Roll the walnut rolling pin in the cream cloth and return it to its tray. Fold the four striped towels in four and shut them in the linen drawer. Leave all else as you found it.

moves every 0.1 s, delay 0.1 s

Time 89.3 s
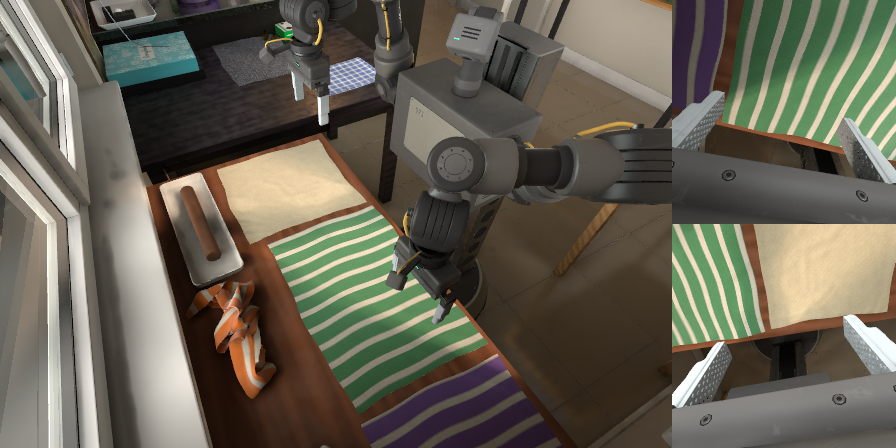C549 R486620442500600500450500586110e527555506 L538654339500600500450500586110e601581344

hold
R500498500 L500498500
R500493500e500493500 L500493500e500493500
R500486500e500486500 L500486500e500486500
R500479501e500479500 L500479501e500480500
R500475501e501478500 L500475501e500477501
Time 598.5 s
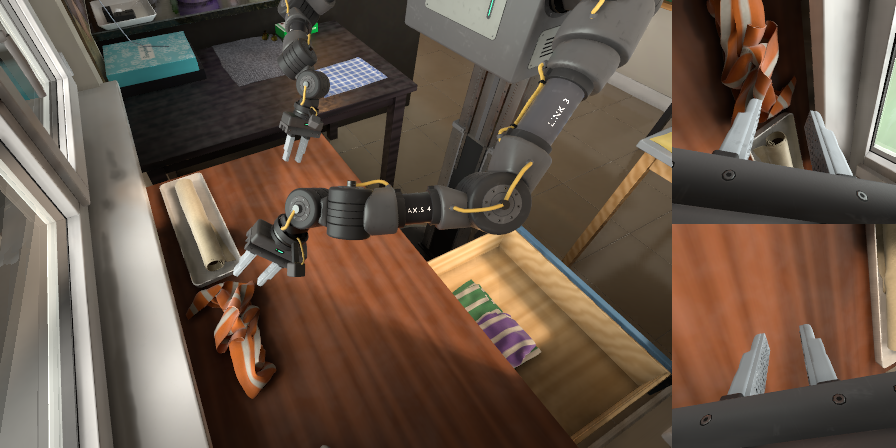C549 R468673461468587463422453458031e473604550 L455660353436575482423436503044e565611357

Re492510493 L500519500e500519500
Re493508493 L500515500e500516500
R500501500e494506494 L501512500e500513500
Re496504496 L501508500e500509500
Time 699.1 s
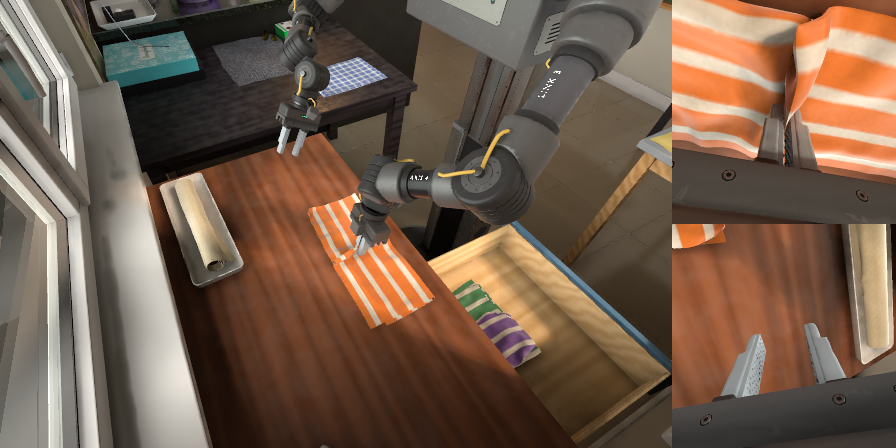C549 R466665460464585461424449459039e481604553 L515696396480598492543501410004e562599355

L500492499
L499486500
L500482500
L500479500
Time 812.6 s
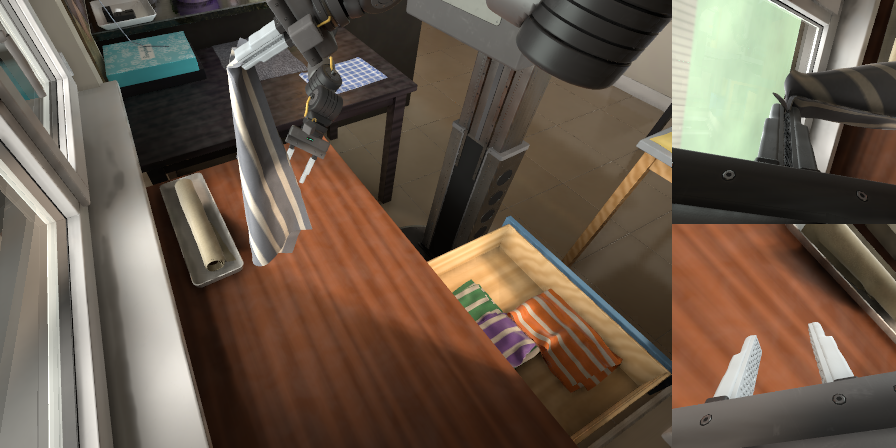C549 R471671440455570444412456516047e488613546 L466560382413547490544587523003e558528335

R520492484489511497500
R520492483489511497504
R520492481489511497500
R521492479488511497500
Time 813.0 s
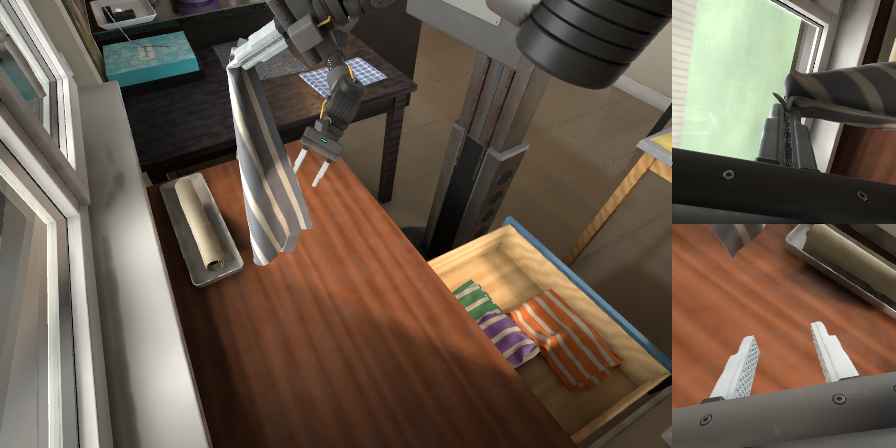C549 R479668434450564441413464535052e495620540 L466560382413547490544587523003e558528335

R522491476488511497500
R522491475489512497503
R522490475489512497500
R522491476489511497500e532513466
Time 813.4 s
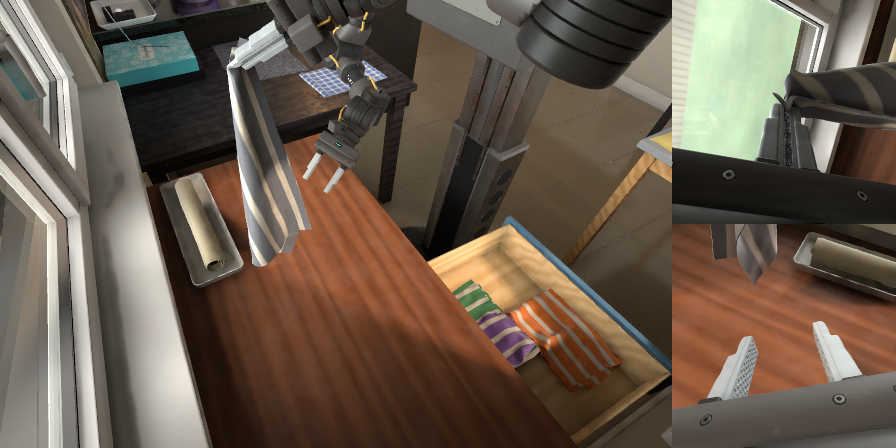C549 R488664425444556440419476553055e507628529 L466560382413547490544587523003e558528335

R520491477489511497500e530510468
R519493478489510497503e530507470
R516494481490510497500e530506474
R513494484491509498500e531505480
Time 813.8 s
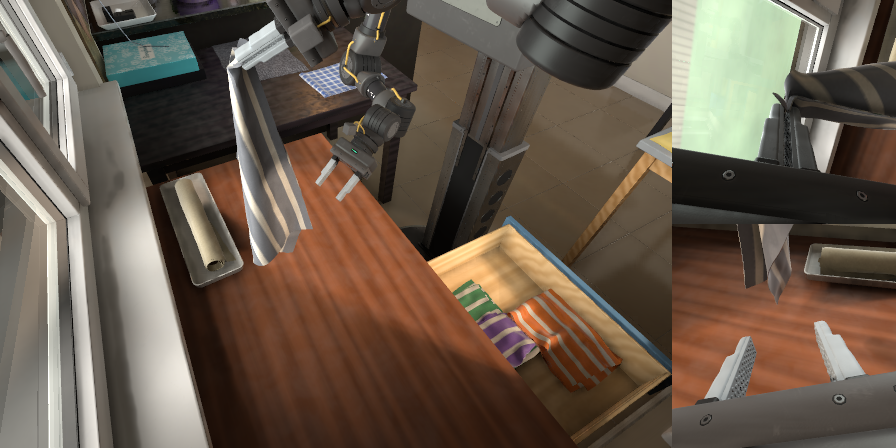C549 R496661416437550440427488567058e520632516 L466560382413547490544587523003e558528335

R509495489493507498500e528505486
R507497493494506498500e524503492
R503499497496504499500e513502496
hold
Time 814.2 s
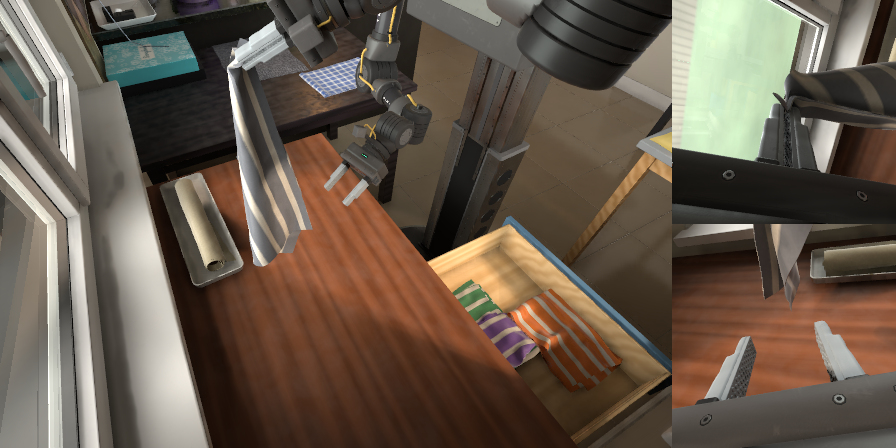C549 R500659410433546442434498575058e531634510 L466560382412547490544587523003e558528335

hold
hold
hold
hold
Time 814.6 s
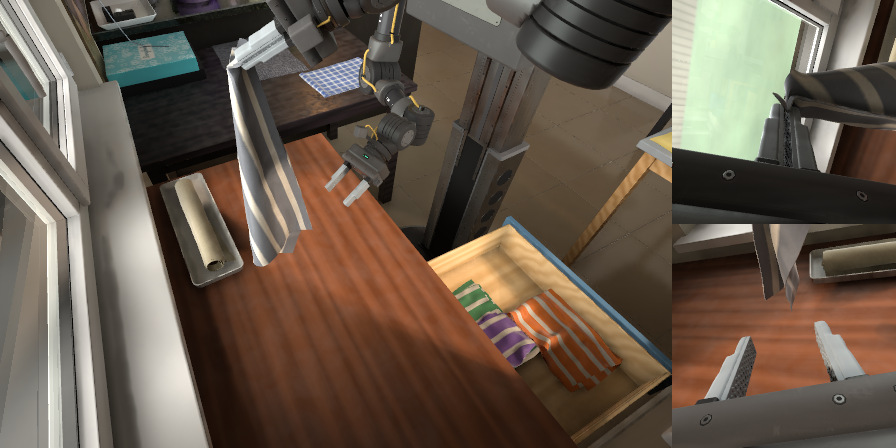C549 R500659410432545443435500576058e532634509 L466560382413547490544587523003e558528335

R499500496500500500497
R497500492500501500493
R493501485
R490502481500501500495
R489502477500501499500
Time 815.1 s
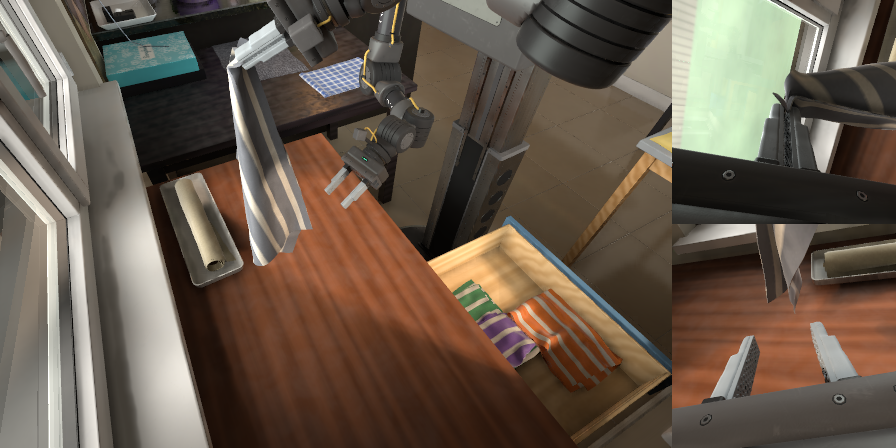C549 R499660407431545443436500577051e532634506 L466560382413547490544587523003e558528335

R488503476500501499496
R487502477500501500500
R487503481500501500500
R487503484e492494486
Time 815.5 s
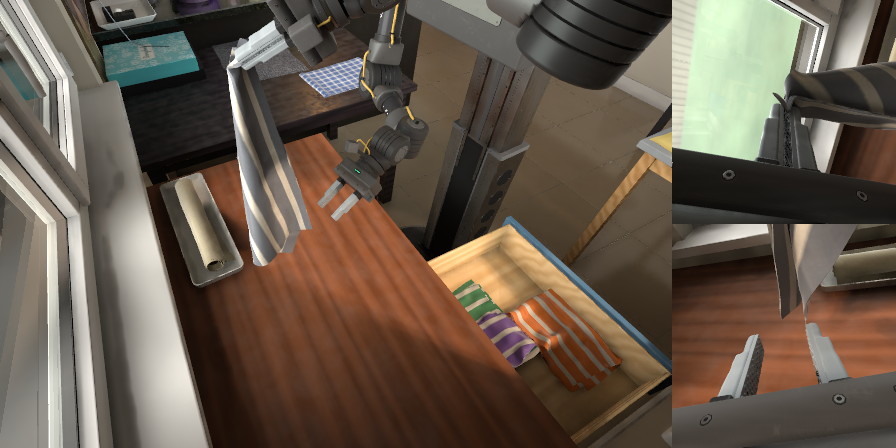C549 R495661399431546444437500578042e531632498 L466560382413547490544587523003e558528335

R487503486e486493488
R485503488e482492489
R485504488500500500497e485493490
R486504489500500500497e486493491
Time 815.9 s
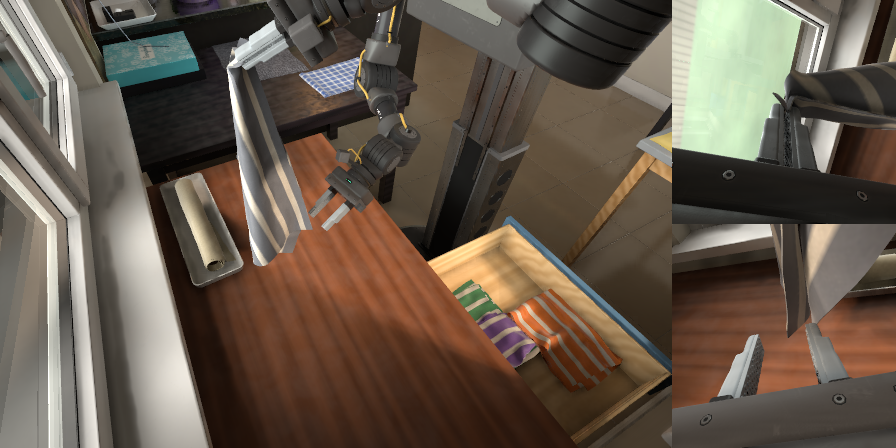C549 R488662392430545445438500578042e527629492 L466560382412547490544587523003e558528335

R488504491
R491502493
R494501495
hold
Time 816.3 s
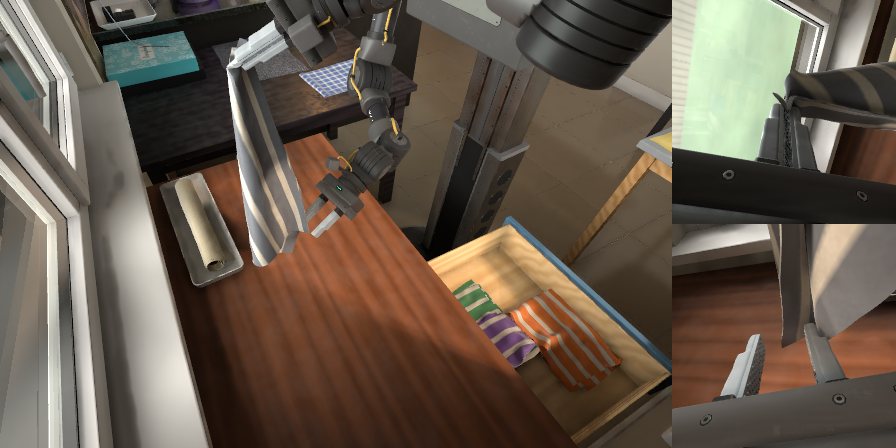C549 R484664388430545445438500579039e523627489 L466560382413547490544587523003e558528335

hold
hold
hold
hold
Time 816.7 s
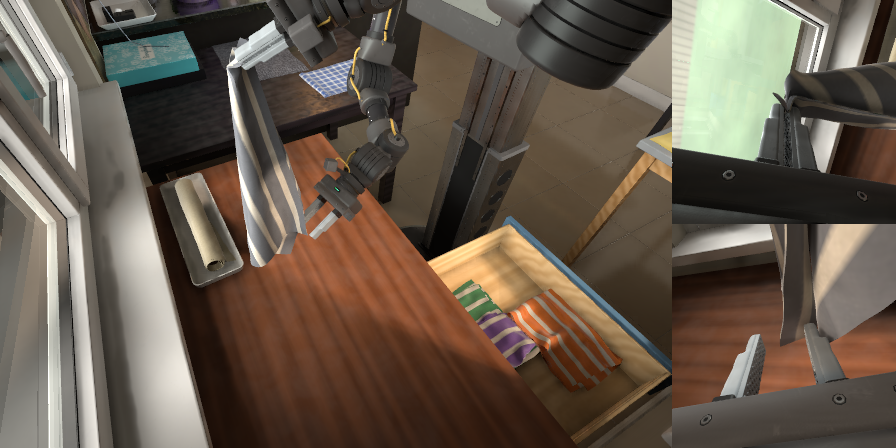C549 R483664387430545445438500578039e523626488 L466560382412547490544587523003e558528335

hold
hold
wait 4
R502500502 L500500500500497500500
R504499505 L501500500500494500500
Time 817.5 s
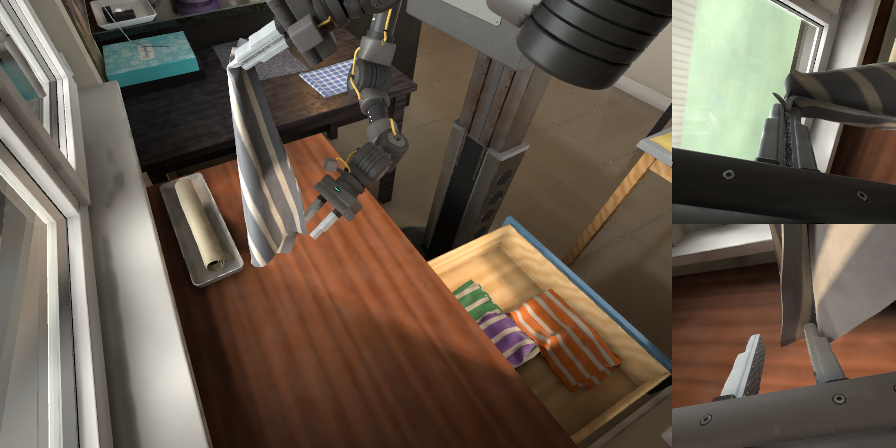C549 R483664387430545445438500578039e523626488 L466560382413547490544587523003e558528335

R508497508 L501500500500492500500e488482513
R510495511 L501499499500492500500
R512495513 L501499498500491500500e489472517
R512496513 L502500497500490499500e487469521
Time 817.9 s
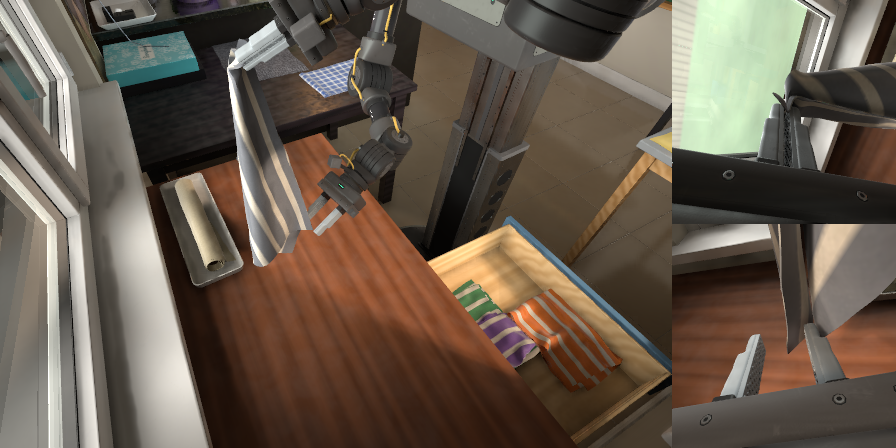C549 R485663390430546445438500578039e524627490 L466560381414547482542587527003e554523339

R510496511 L503499496500488500500e486465526
R506496509 L503500496500488500500e486467528
R503497508 L503500495500487500500e486467531
R500499507500499500500 L503499495500487499500e487469533
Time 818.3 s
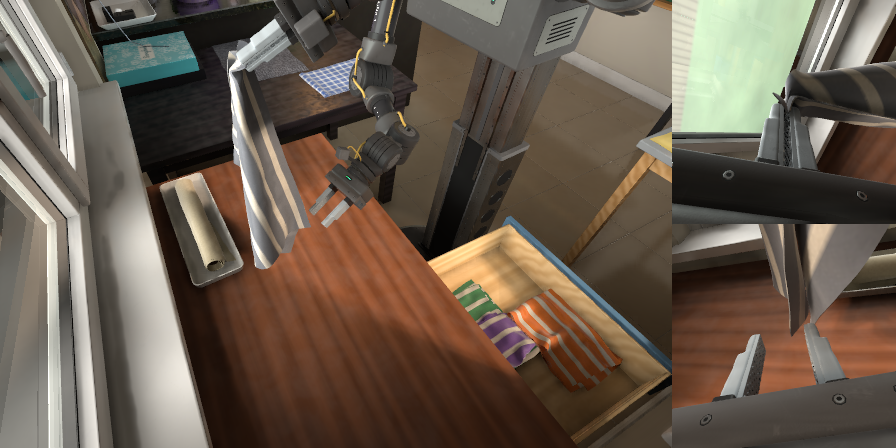C549 R489661394430546445438500578039e525629494 L467561380417547470537587533003e549510349

R500499506 L503500495500487499500e488469536
R499499506500499500500 L503500495500487500500e490470537
R499498506500498500500 L503499495500487500500e490472538
R498499507 L504499495500487500500e491477537
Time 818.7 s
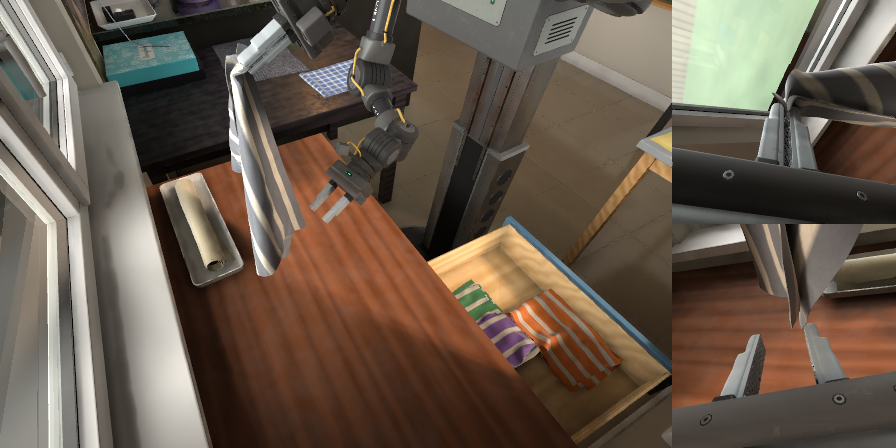C549 R489661397431546444437500578039e523630497 L468561378423548457533587538003e544498362

R498499506500498500500 L504499496500487500500e492481535
R499500506 L503499496500488500500e493485533
R498499506500498500500 L502499496500489500500e494487531
R499499505 L502500496500489500500e494489530
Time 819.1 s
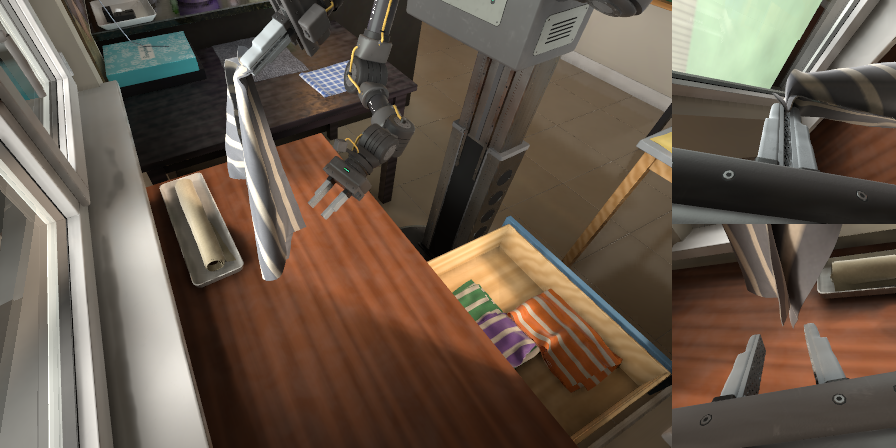C549 R489660400432546442435500576039e521630501 L470560376433547443524587544003e541490376

R498500504500499500500 L503500497500490500500e495493526
R499500503499499500500 L502500498500491500500e495496523
R499499503500498500500 L502500499500492500500
L501500499500493500500e496497517
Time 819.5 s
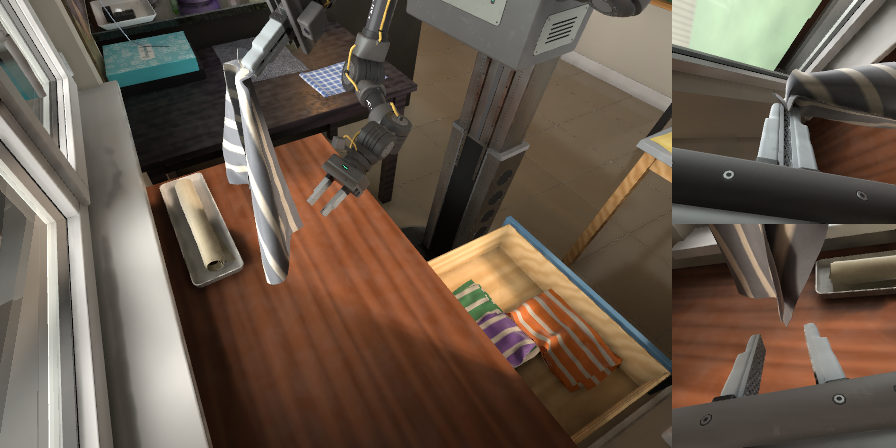C549 R488660401433545441434500575039e519630504 L470560375441547434518587546003e539487387

hold
L500499500500498500500
hold
hold
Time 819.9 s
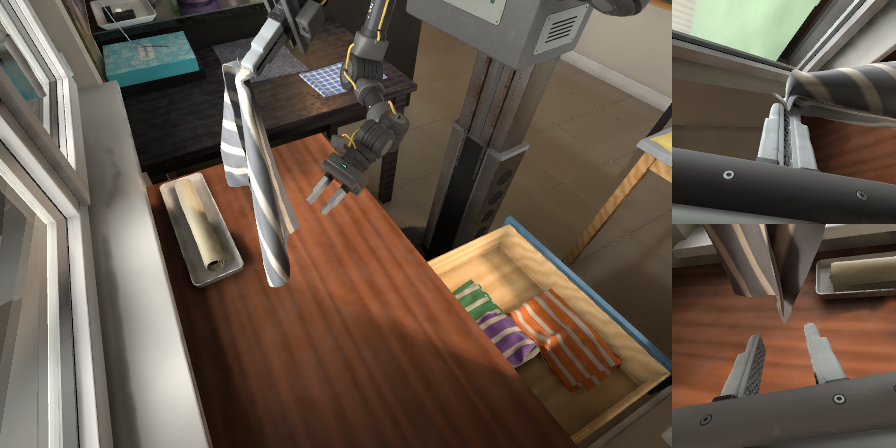C549 R488660402434546440433500574039e519630505 L471560374446547431515587547003e538486391

hold
hold
hold
hold
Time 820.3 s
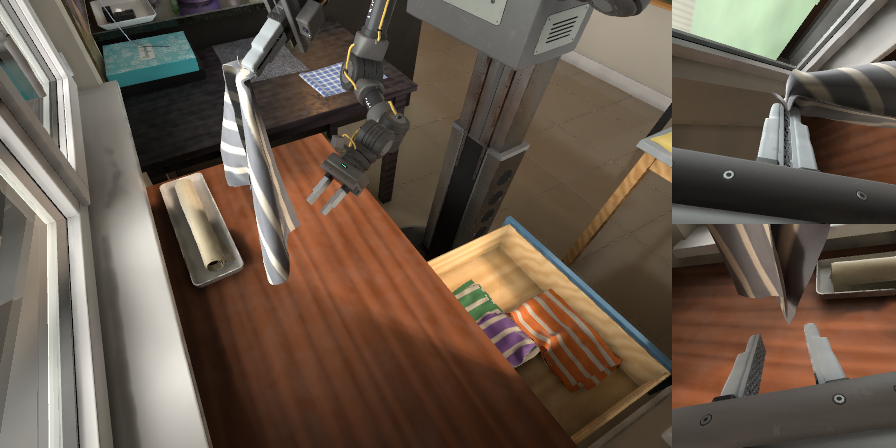C549 R488660402434546440433500574039e519630505 L471560374446548430515587548003e538487391

R500500500
hold
hold
hold
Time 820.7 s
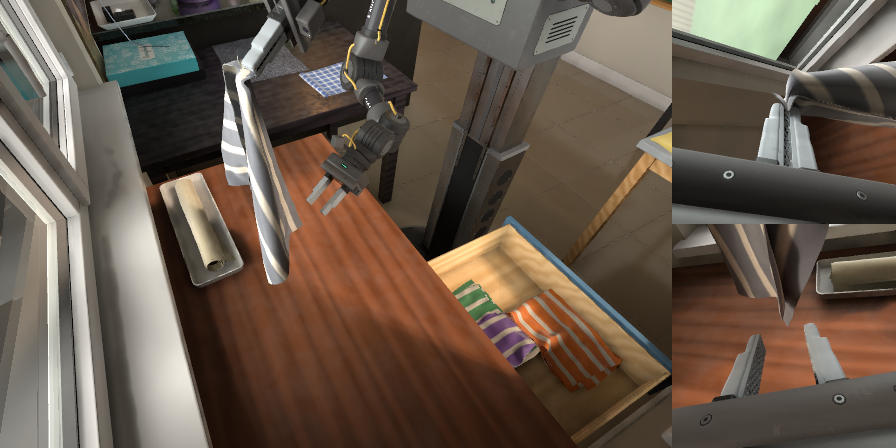C549 R488660402434546440433500574039e519630505 L471560374446548431515587548003e538487391

hold
hold
hold
hold
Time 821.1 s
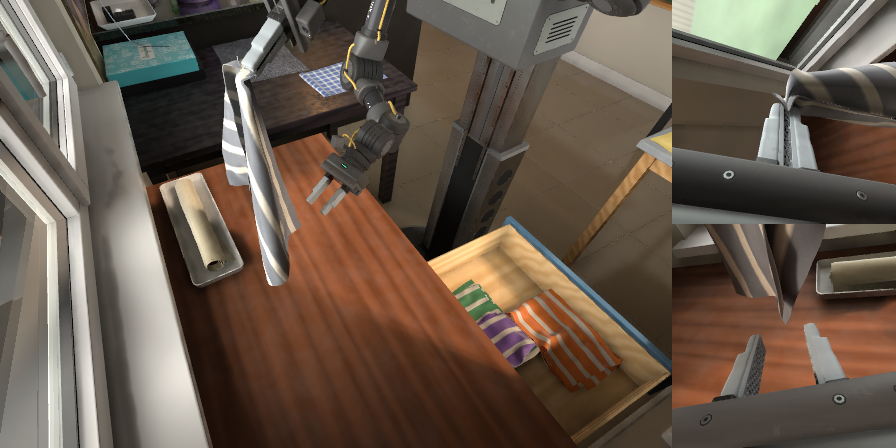C549 R488660402434546440433500574039e519630505 L471560374446548431515587548003e538487391

hold
hold
hold
R498500498499501500497
R495501495499502500500
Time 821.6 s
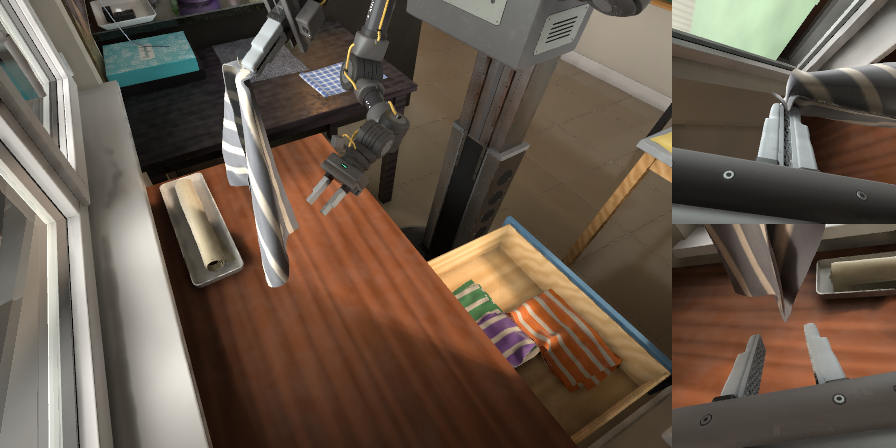C549 R488660402434546440433500574039e519630505 L471560374446548431515587548003e538487391

R492502490500502500497
R489503487500503500494
R488503486500503500500
R487503488e497496485
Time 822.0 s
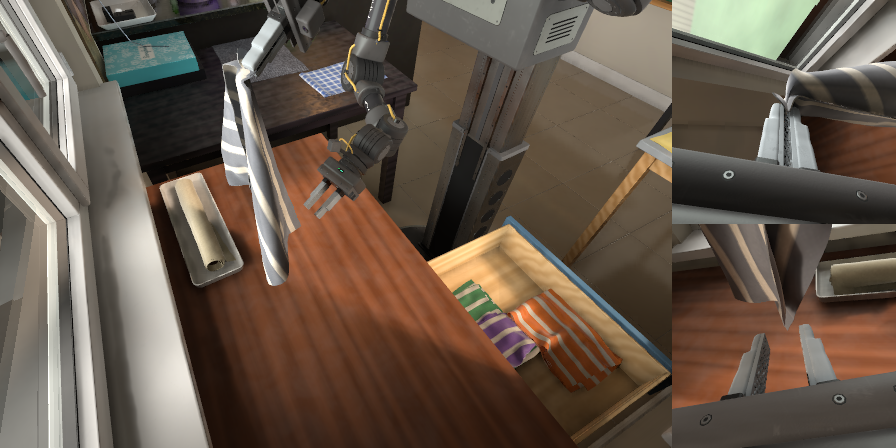C549 R485661398432545442435501576030e519629501 L471560374446548430515587547003e538487391

R488503488500501500500e495495488
R488504490e495496490
R488504490e496496491
R488504490500500500497
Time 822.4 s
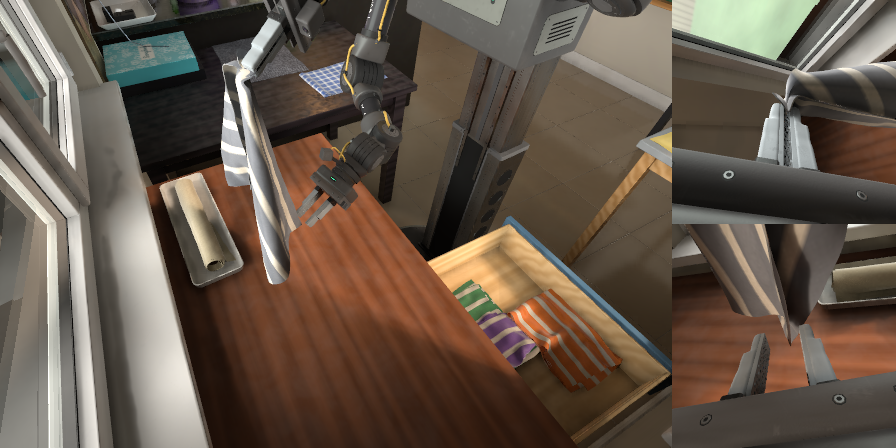C549 R480662393431545443437500577030e518628496 L471560374446548431515587548003e538487391

R489504490500500500497
R491504492
R493503494
R495501496
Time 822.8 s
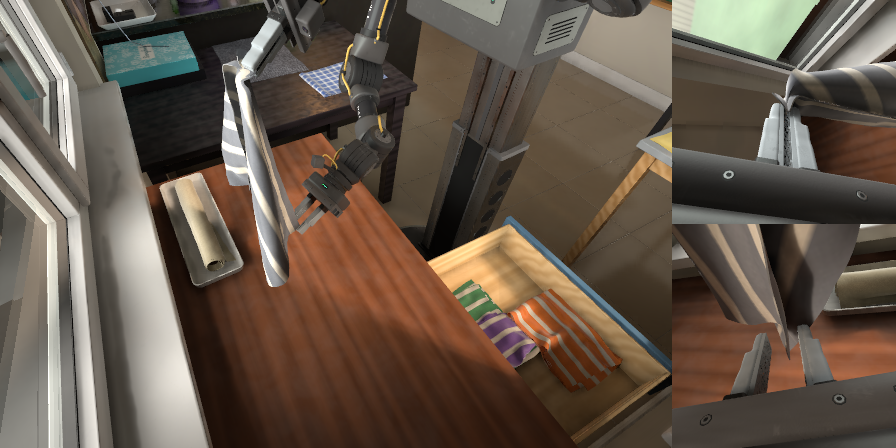C549 R475664390431545444437500578027e517626492 L471560374446548431515587548003e538487391

R497500498
hold
hold
R501500500
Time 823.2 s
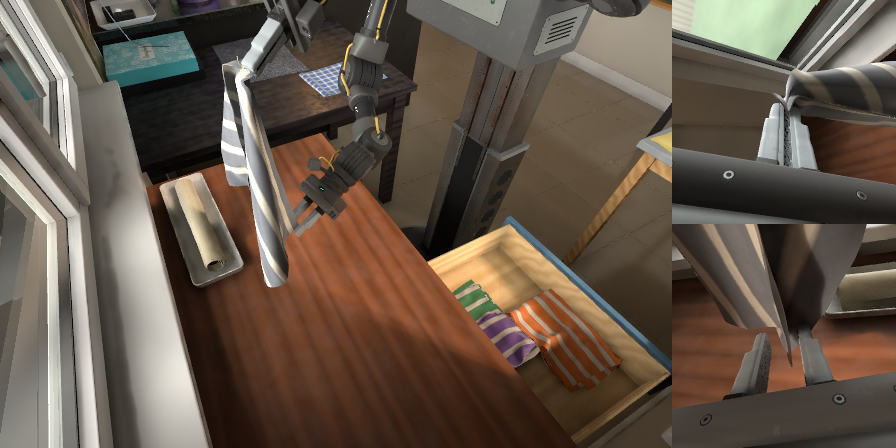C549 R474665389431545443437500577027e517626491 L471560374446548431515587548003e538487391

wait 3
R500500500500500500496
R499500499500500500491
R498500499
hold
R499500500
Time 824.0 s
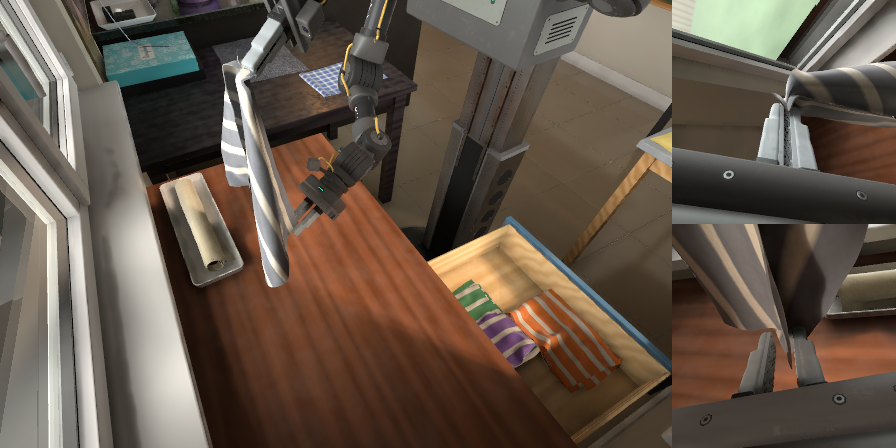C549 R473665388431545443437500577018e517625491 L471560374446548431515587548003e538487391

R500500500500500500494
hold
R500500499500500500496
hold
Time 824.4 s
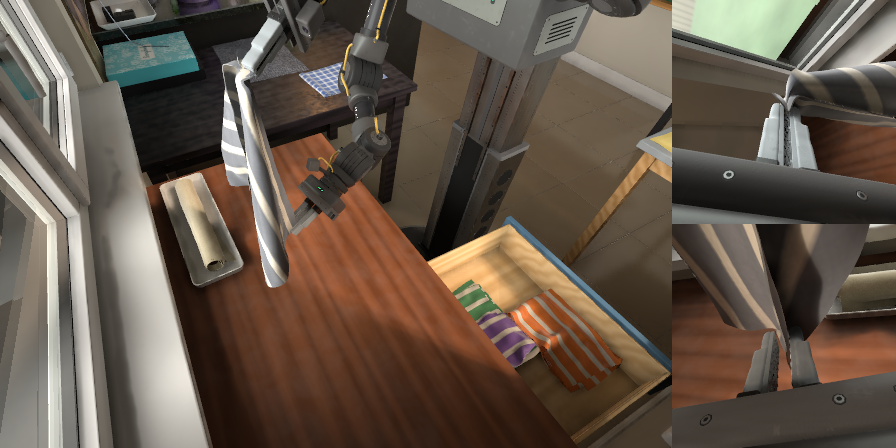C549 R473665388431545444437500577007e517625491 L471560374446548431515587548003e538487391

R499499500500500500497
hold
hold
hold
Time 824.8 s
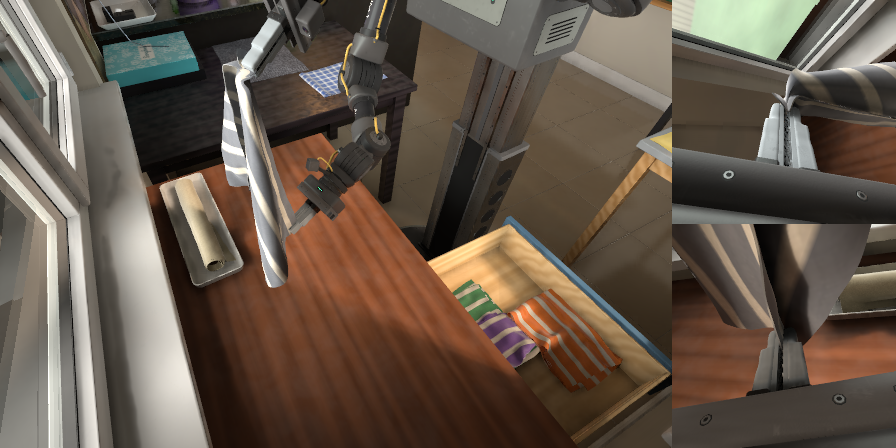C549 R473665388431545444437500577002e517625491 L471560374446548431515587548003e538487391

hold
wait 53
R499498503502498501500 L501500499501501500500e503496500
R497496508504497502500 L501501498501502499500e505493499
R493492516506496502500 L502500496501503499500e508491497
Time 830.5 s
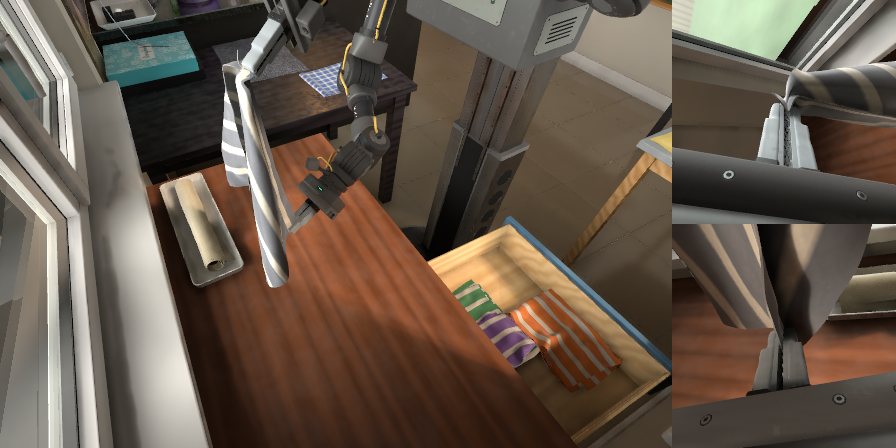C549 R473664389431546443436498576002e516625491 L471560374446548431516586548003e538486391

R490489522506495502500 L503500496501503499500e508492494
R487485527507494503500 L504500494502504498500e510492489
R486483530507494503500 L504500493502504498500
R485482531508494503500 L505500492502504498500
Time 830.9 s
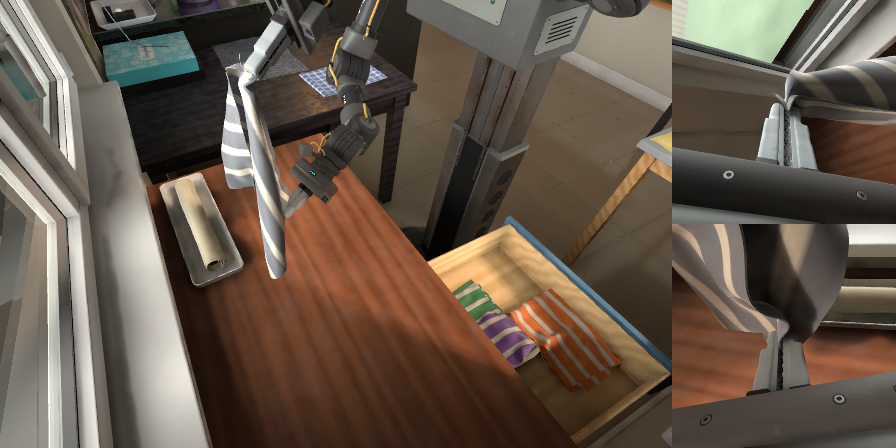C549 R469659398434548443431489571002e509626501 L472561372443551435520585548003e541483389

R485482531508494503500e473492534 L506500492502504498500
R485482529508494504500e473490532 L506499491502504498500
R486482526507494504500 L505500491502504498500
R486482523508494504500 L505500492501505498500
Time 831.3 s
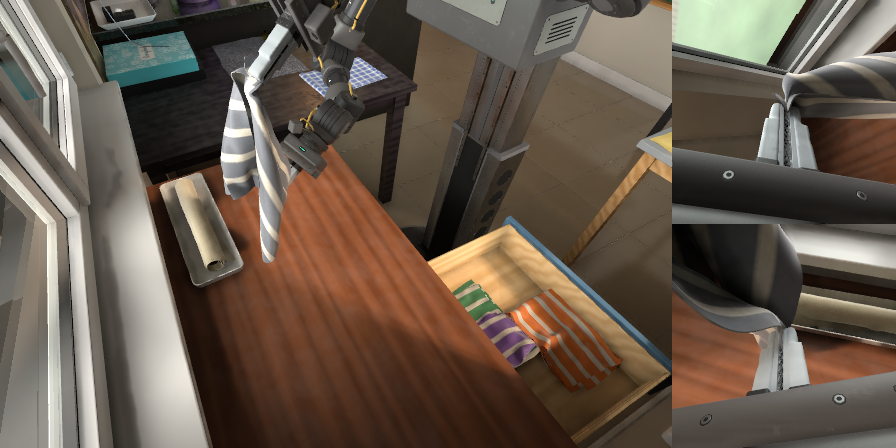C549 R463652410436552443426479563002e498623515 L474561369441554440526583549003e545481382

R487481521508493503500 L505501492502505498500
R487481519508493503500 L505502491502504498500
R487480519509493503500 L504503490502504498500e511505475
R486479518509493504500 L505504489502505498500
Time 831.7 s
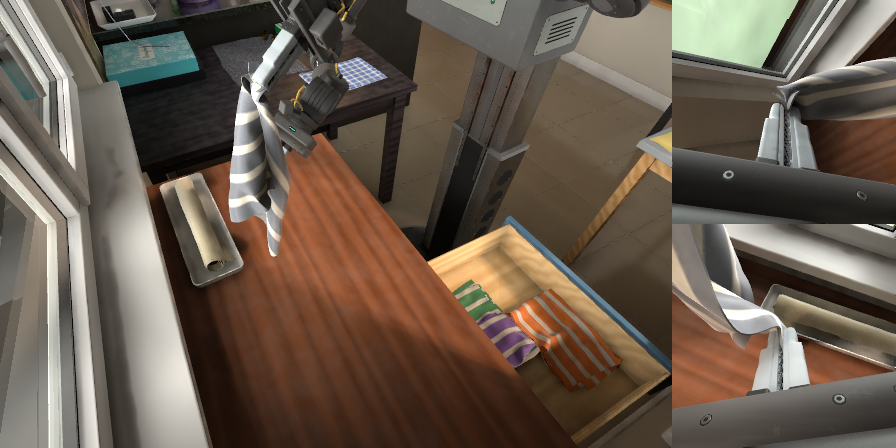C549 R457645419439555443421469553002e491619525 L476561365439557444531581549003e550481374

R486479517509493504500 L505505489502505498500
R487480515509493503500 L505507489502505498500
R489480514509493503500 L505507489502505498500
R490479512509493504500e503502501 L505507489502505498500
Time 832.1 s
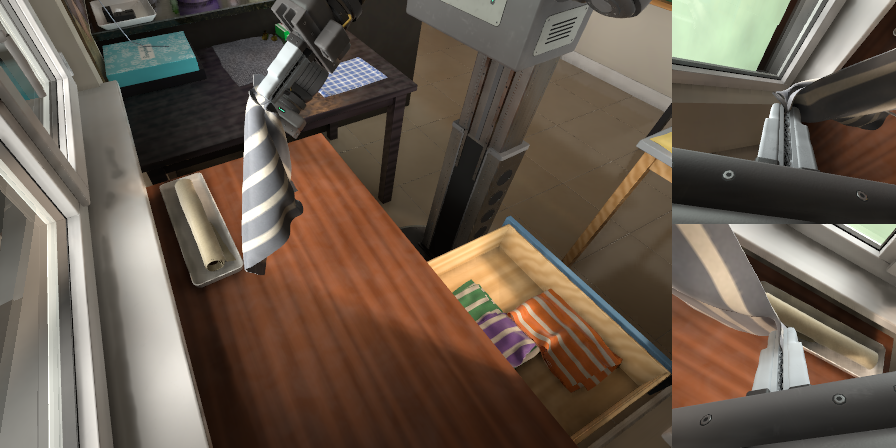C549 R452636425442559444419459541002e487615532 L477564361437560450537579549003e555483364

R491480510509493504500e506505491 L505507489502505497500e513511474
R492481507509492504500e510509479 L505508489502505497500e513513474
R492482506510492503500e514512466 L505510488502505497500
R493483505510492503500e514510454 L505512488502505498500
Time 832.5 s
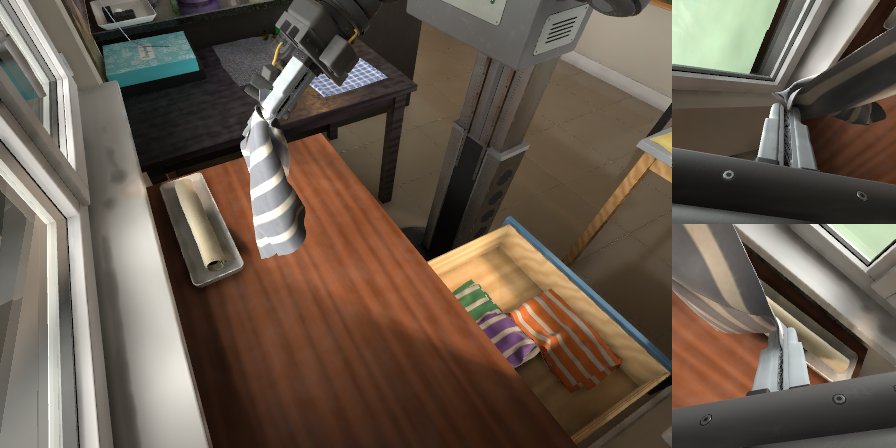C549 R448628429444563446418450527002e489617530 L479567356437564456543576548003e560487354

R493483504509493504500e505499449 L505512488502506498500
R496481496507493504500e469475473 L505512490502505498500
R496486497506495503500e436444507 L503510492501504498500
R494495505507497501500e434436522 L502508495501503498500
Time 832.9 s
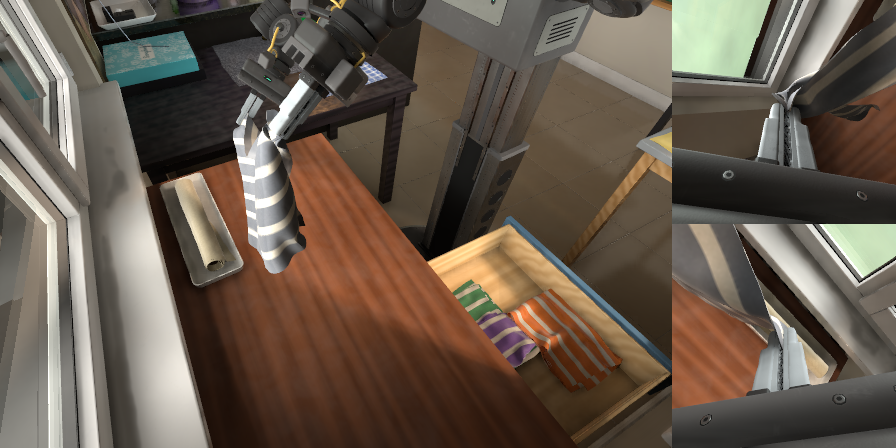C549 R446620429445565447419443513002e488616515 L481571352435566462548574547003e566492346

R493499510507497500500e452447516 L501508497501503498500e507512487
R495493506507495501500e464452505 L503510495501503498500e509519482
R495487502508494502500e466447501 L505515490502504498500e512523479
R495485499509493503500e469444498 L506518486503505498500
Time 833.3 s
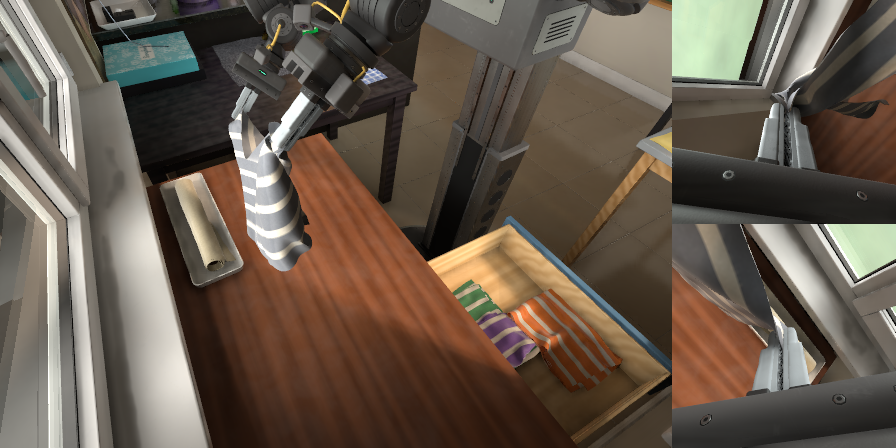C549 R443618432446568450420440504002e468595521 L482575350436569466553572545003e569497340

R495486498510493503500e475450495 L505519487503506498500
R495487498509493503500e482457493 L505520489502506498500
R495486499508494503500e487461490 L504521491502505498500
R496487498508494503500e489467491 L504523492502505497500
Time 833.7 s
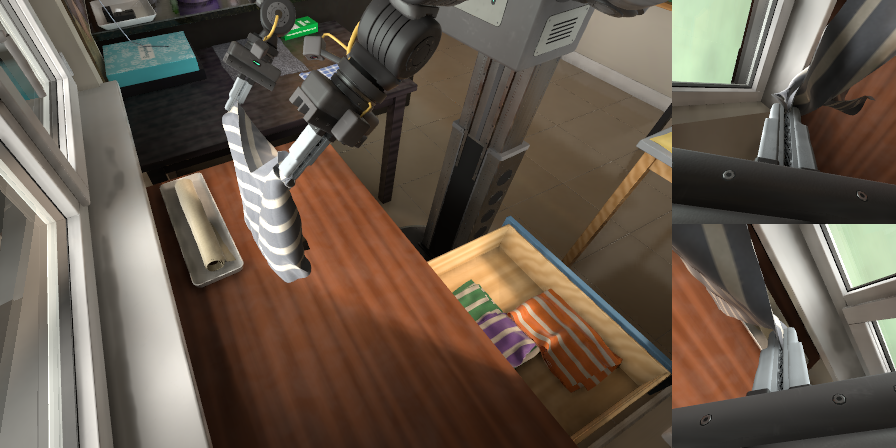C549 R441612431448571454423437489002e458574520 L484583345436572473558569544003e574505333

R496487496508494503500e491468490 L505526491502506497500
R496488494508494502500e493471490 L505527489502506498500
R497488494507494502500e496475489 L505528489502505498500e510530486
R498489494507495503500e497478490 L504526490502505498500e511530488
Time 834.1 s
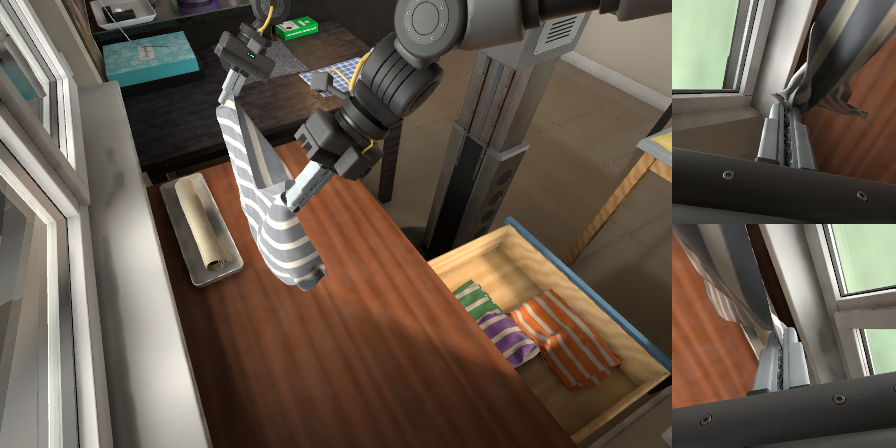C549 R440607430448574457427436476002e454562516 L486594341437575480564565541003e578513328

R497491496506495503500e498481491 L504523492502505498500
R498493497506496502500e498483491 L503517495501504498500
R499495499505496502500e498485495 L502513497501504498500
R500497499503497501500e499490497 L501507499
